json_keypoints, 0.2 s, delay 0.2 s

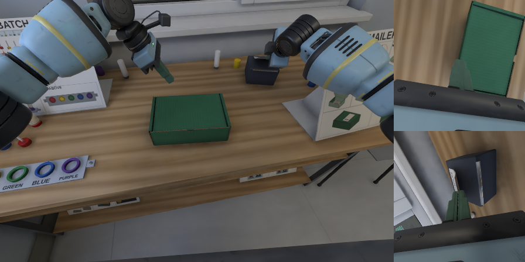R 806 -320 891, 75 -15 -64, -63 12 -77, 0. L 672 54 902, 4 -47 -88, -100 -3 -3, 0. Base. Camera 219 -5 1205, 61 -4 -79, -6 -100 0
{"right": {"points": [716.2, -302.1, 968.3, 812.8, -320.7, 898.8, 800.2, -318.4, 883.5]}, "left": {"points": [666.8, 111.0, 1007.2, 661.7, 54.0, 901.2, 681.7, 54.7, 901.8]}, "base": [0.0, 0.0, 0.000]}

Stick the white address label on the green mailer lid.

{"right": {"points": [713.6, -286.3, 1028.2, 810.3, -305.0, 959.0, 797.7, -302.7, 943.6]}, "left": {"points": [666.1, 111.1, 1007.7, 661.2, 54.1, 901.7, 681.1, 54.8, 902.3]}, "base": [-0.3, 0.0, 0.000]}
